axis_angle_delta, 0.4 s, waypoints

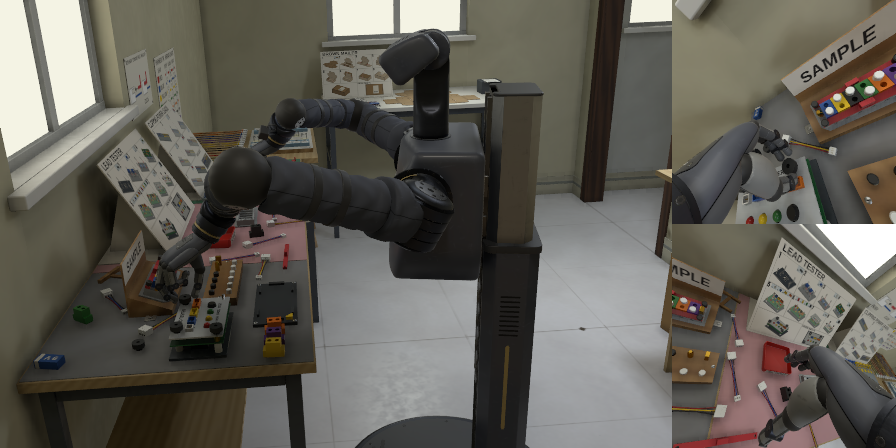R 489 -227 173, 0 0 -100, 97 -26 0, 96, tips 15 -12 123, 21 106 124, 4 106 125, -13 107 122, -28 104 102. L 543 165 73, 0 1 -100, -92 -40 0, 25, tips 15 -27 125, 24 -67 126, 6 -67 125, -10 -40 66, -21 -39 59. Base. Camera 35 1300 659, 15 -92 -35, -99 -15 -4

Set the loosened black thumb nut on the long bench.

right position: 0.0 0.0 0.0; rotation: -0.98 -0.16 -0.14 0.1
left position: 0.1 0.1 -0.2; rotation: 0.00 -0.02 -1.00 24.9; gripper: 0.4; thumb: 0.0 -0.9 -0.2; index: -0.1 0.7 -0.1; middle: 0.0 0.5 -0.1; ring: 0.0 0.0 -0.1; little: 0.1 0.0 0.0
base: 0.0 0.0 0.0
